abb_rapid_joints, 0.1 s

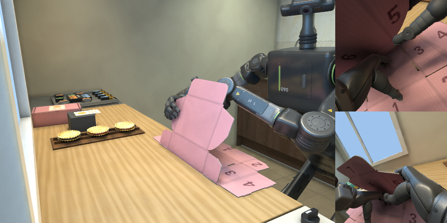R joints 36 45 -31 106 87 -23 30, 547 -114 972, 16 93 -34, 93 -3 36, 41, tips 15 19 124, 21 74 125, 3 74 125, -12 75 121, -27 78 109. L joints 67 10 -63 95 31 -98 63, 516 -30 861, -8 -1 -100, -100 4 8, 96, tips 15 12 123, 21 -106 124, 6 -118 124, -13 -107 122, -28 -104 102. Torso joints 232. Base. Camera 1045 719 1223, -45 -86 -24, -88 47 -3
T_ROB_R: MoveAbsJ [36.1,45.2,-30.7,106.0,87.2,-23.3,30.2], vmax, fine, tool0;
T_ROB_R: g_MoveTo 40.7;
T_ROB_R: Set_thumb [15.2,18.8,124.1];
T_ROB_R: Set_index [21.0,74.5,125.2];
T_ROB_R: Set_middle [3.0,74.5,125.2];
T_ROB_R: Set_ring [-12.5,74.7,121.5];
T_ROB_R: Set_little [-27.5,77.9,109.3];
T_ROB_L: MoveAbsJ [67.1,9.7,-63.0,94.9,31.4,-97.7,63.4], vmax, fine, tool0;
T_ROB_L: g_MoveTo 96.0;
T_ROB_L: Set_thumb [15.0,12.1,123.0];
T_ROB_L: Set_index [21.2,-106.0,123.7];
T_ROB_L: Set_middle [6.0,-117.6,123.9];
T_ROB_L: Set_ring [-12.5,-106.9,121.5];
T_ROB_L: Set_little [-28.1,-104.4,102.2];
Set_torso [232.5];
Set_base [0.0,0.0,0.0];

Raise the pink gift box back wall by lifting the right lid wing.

T_ROB_R: MoveAbsJ [36.3,45.1,-30.7,105.7,87.8,-23.6,29.9], vmax, fine, tool0;
T_ROB_R: Set_thumb [15.3,19.2,124.4];
T_ROB_R: Set_index [21.0,75.5,125.2];
T_ROB_R: Set_middle [4.0,73.5,125.2];
T_ROB_R: Set_ring [-13.5,74.7,121.5];
T_ROB_R: Set_little [-27.3,77.4,109.6];
T_ROB_L: MoveAbsJ [66.6,9.6,-62.7,93.3,32.9,-97.4,62.4], vmax, fine, tool0;
T_ROB_L: Set_thumb [15.0,12.0,123.1];
T_ROB_L: Set_middle [4.5,-110.9,126.4];
Set_base [0.0,0.1,0.0];
